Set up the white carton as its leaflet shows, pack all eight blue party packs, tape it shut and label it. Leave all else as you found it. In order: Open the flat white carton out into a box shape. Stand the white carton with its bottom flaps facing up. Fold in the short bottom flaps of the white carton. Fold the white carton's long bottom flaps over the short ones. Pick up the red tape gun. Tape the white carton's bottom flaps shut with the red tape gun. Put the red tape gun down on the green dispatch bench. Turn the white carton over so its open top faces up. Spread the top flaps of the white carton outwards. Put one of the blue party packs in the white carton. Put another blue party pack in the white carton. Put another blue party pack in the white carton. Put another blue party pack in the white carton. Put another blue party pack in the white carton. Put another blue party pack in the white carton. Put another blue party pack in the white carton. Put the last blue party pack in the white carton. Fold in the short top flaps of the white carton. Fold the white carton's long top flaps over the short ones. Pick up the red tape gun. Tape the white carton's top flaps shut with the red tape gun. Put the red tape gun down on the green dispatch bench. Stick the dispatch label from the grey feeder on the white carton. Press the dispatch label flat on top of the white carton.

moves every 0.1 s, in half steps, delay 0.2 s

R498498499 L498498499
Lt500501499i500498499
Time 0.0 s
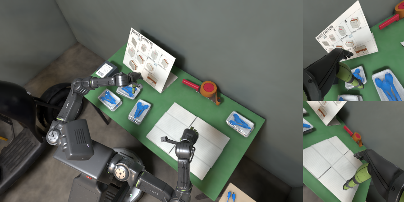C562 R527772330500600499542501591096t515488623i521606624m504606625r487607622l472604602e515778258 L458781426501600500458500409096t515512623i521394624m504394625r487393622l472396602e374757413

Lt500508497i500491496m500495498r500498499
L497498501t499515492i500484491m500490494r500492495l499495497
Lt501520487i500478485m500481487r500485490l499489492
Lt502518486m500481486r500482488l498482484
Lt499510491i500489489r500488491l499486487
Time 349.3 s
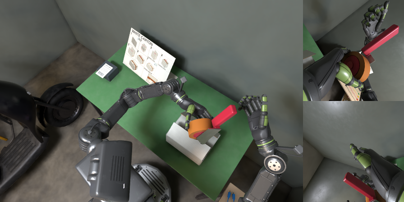C562 R567665328418461541543505590000t564596580i523580605m505584611r487578606l469569592e567737240 L535702324504498400405470497096t515510623i521387620m504392625r487396622l472400605e452746384

R487492506 L495494504503500502500
R478488515 L494492506506502501500
R473486519 L494492506504502500500
R477488516
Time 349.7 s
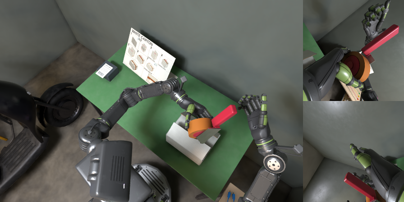C562 R566664329418461541543505590000t564596580i523580605m505584611r487578606l469569592e567737240 L535701325504500400405469496096t515510623i521387620m504392625r487396622l472400605e452745384

R485492510
hold
hold
hold
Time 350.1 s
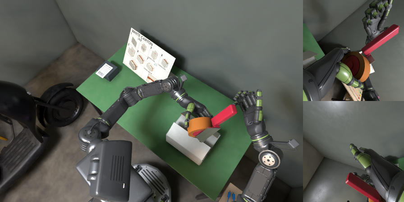C562 R562663332418461541543505590000t564596580i523580605m505584611r487578606l469569592e567736242 L535701325503501400405469497096t515510623i521387620m504392625r487396622l472400605e452744385

R475490499
R453482498501500498500
R440478495500500496500
R441478493
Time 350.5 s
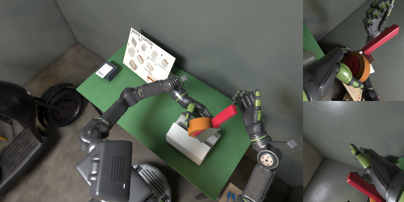C562 R560662332418461541543505590000t564596580i523580605m505584611r487578606l469569592e567736242 L535701325503501400405469497096t515510623i521387620m504392625r487396622l472400605e452744385

R450480494
R462486494
R470488496
R474490497
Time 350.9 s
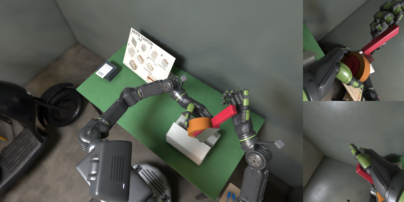C562 R549658331417462541543505590000t564596580i523580605m505584611r487578606l469569592e568733239 L535701325503501400405469497096t515510623i521387620m504392625r487396622l472400605e452744385

R482492499 Lt498474502m501524501
hold
hold
hold
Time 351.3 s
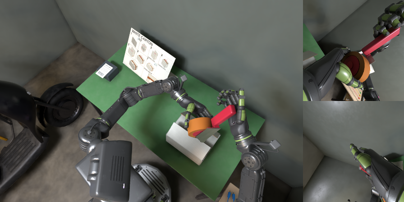C562 R546657330417462542543505590000t564596580i523580605m505584611r487578606l469569592e568732238 L535701325503501400405469497096t513510623i521387620m505392625r488396622l472400605e452744385

R496498500
Rt500501499i500507504m500503502r500501501 Lt501474502
Rt497503498i501528509m500520508r500510506l499503502
Rt495506496i502546504m500544506r498532509l497517507
Rt494506496i503552489m500558493r497552500l495536505
Rt496504498i503535484m500547484r497550490l494543497
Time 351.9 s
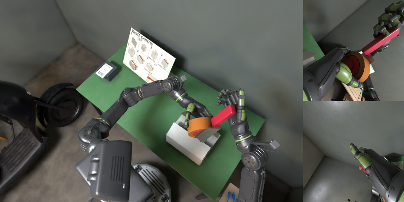C562 R546657330417462541543505590000t564597579i523589610m505589615r487581608l468570592e568732238 L535701325503501400405470497096t513510623i521387620m504392625r487396622l472400605e452744385

Rt496502499r498532486l495534490
Rt497501500i500503497m500507494l498514492 Lt502474502i498530507r500506502
Rt499499502i499479514m500492507l499504496
Rt502490510i496429516m500446522r501475516l500492506
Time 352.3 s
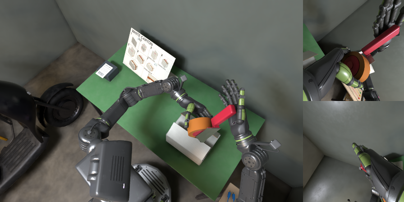C562 R546656330417462542543505590029t559602576i527641599m505650606r483638604l462615593e568731238 L535701325503501400405469497096t514510623i521387620m504392625r487396622l472400605e452744385

Rt497479519i494404482m500400498r505421513l506456514
Rt483470522i495425450m501402457r507399474l515423492
Rt478472518i497467453m502443439r505425445l516430463
Rt482484508r503472444l515464451
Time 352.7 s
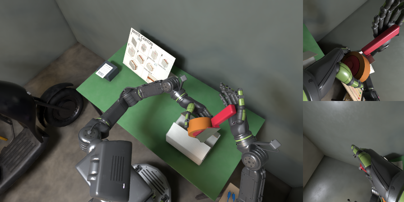C562 R546657330417462541543505590000t558594585i523574615m504597626r485612619l462606598e568732238 L535701325503501400405470497096t515510623i521387620m504392625r487396622l472400605e452744385

Rt487490503i500500494l505496465
Rt493495500i500501494m500501494l499502483 Li499530507r501504501
Rt496495500i500501495r500501493 L496498502t499481502i499521506m501516501r501503501
Rt498495501i500501494m500500496r500501493 Lt500494501i500507503m500506501r500501500
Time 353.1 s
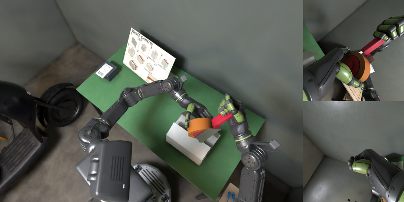C562 R545657330417462541543504590000t536568602i520540569m506540568r490537565l478536563e568732238 L535701325503502400405469497096t517510623i521387620m504392625r487397622l472400605e452744385

Rt498496500i501501494r500502492l500504487 Lt500501500i500499500m500499500r500499500
Rt498497500i501502494m500501495r500503493l499505486 Lt500503499i500498498m500497498r500497499l500497499
Rt498497500i501503494r500503492l500506485 Lt501505499i500497497m501496497r500495498l500496498
Rt498499500i501503494 Lt501513494i500487488m501489491r501486492l500485490
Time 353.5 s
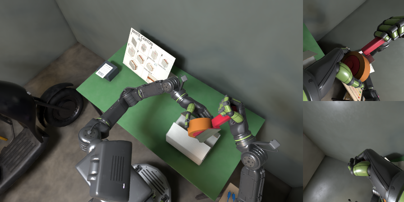C562 R545656330417461541543504590000t536561602i520540566m505539566r490536563l476536561e568732239 L535702325502501400405469497096t516511623i521384619m503391625r486395622l472400605e453744385

Ri501504493m500502495r500503492l500506487 Lt500517489i500485487m501484487r502486491
Rt498502500r500503492l500506486 Lt501512492i500492494m500491493r501487491
Ri501504493r500504491 Lt497505496i500502503r500494496l500495496
Rt498502501i501505493m500502495 Lt498500499i500508507m500502502l499496496
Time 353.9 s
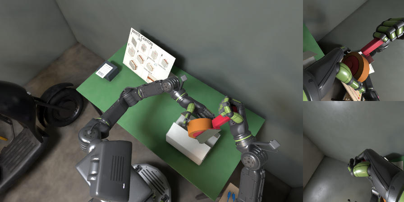C562 R546657330417462541543504590000t536560601i521540565m505540565r490537563l477536560e568732238 L535701325503501400405469497096t517524618i521374609m504380617r487383616l472389598e452744385

Rr500504491 Lt498499500l499496496
Rt499503501r500504490l500506485 Ll499496497
Ri500505493r500503490
Rt499504500m500502495l500505484
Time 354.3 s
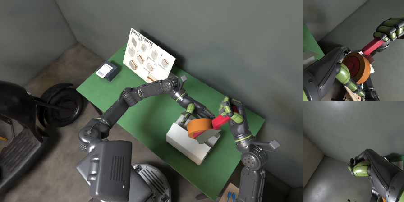C562 R546657330417462541543504590000t535561602i521541565m505540565r490537562l477536560e568732238 L535701325503501400405469497096t515529613i521378614m504377615r487377612l472385594e452744385

Rt499504500i500506493r500504490
Rt499505499
Rt499506498r500504489
Rt499507496
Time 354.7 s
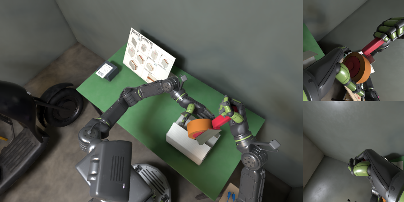C562 R546657330417462541543504590000t536561604i520542564m505540565r490537562l477535560e568732238 L535701325503501400405469497096t515527614i521379614m504378615r487377612l471382591e452744385

Rt499508495i501505493
Rt499509494r500505489
hold
Rt499508494i501505493
Rt498508495r499505488
Rt498508495
Rt498508495
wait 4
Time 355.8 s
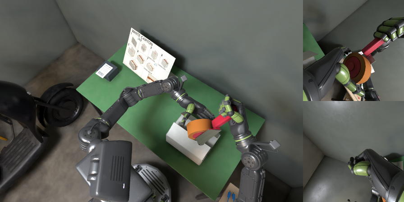C562 R546657330417462541543504590000t537565601i521542564m506541564r490537561l477535560e568732238 L535701325503501400405469497096t515527614i521379614m504378615r487377612l471381591e452744385

Rm501502495
hold
Rt497508495
Rm500502495
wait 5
Rr500505487
Rl499505485
hold
Rm499502495
hold
hold
Rt497508496
hold
hold
Rt497508495
hold
Ri501505492m500502495
hold
Rm501501495
Rt497508494
hold
L495498504
L496498523
Rr499505488 L495496548
Rt497507496 L495496569
L494496578
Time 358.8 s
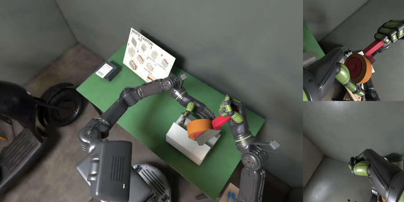C562 R546657330417462541543504590000t536566601i521542564m506541564r490537561l477535560e568732238 L535701328503501400405469497096t515527614i521379614m504378615r487377612l471381591e452744385

L493496568
L493496552
Rt498507496m500501495 L496498527
hold
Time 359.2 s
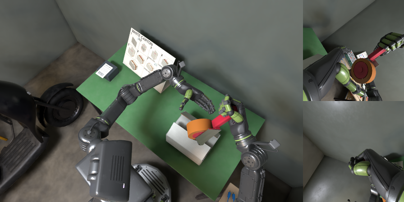C562 R545657331417462541543504590000t536566601i521542564m506540564r490537561l477535560e568732238 L534701343503501400405469497096t515527614i521379614m504378615r487377612l471381591e450742387

L497498498
Rt498507496
Rm499502496
Ri500505492 Lt516490505i501496498m500498500
Lt547463505i503490494m500493500r500496498l499500500
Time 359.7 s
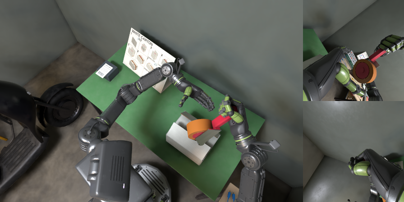C562 R546657330417462541543504590000t536565601i521542564m506540564r490537561l477535560e568732238 L534701345503501400405469497096t515527614i521379614m504378615r487377612l471381591e449742387

Lt564431492i504484489m500479494r498491496l496498498
Lt550408470i504486490m500473489r496483490l492497497
Lt506405457i503489490m500480490r496483488l491498497
Rt498507496m500501495 Lt480432466i502493493r497488491l493499498
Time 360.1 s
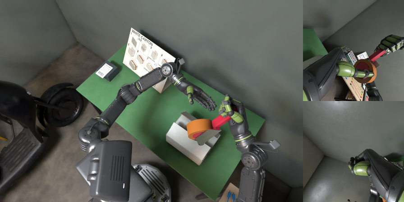C562 R546657330417462541543504590000t536565601i520542564m505541564r490537561l477535560e568732238 L534701346503501400405469497096t572482615i524366606m504363612r486371609l469381590e449742387

Lt475464482m500497497l496499497
Rm501501495 Lt483485492r499498498l498498497
L493498500503500499500t490494498
Ri501505492 L476496502510496499500
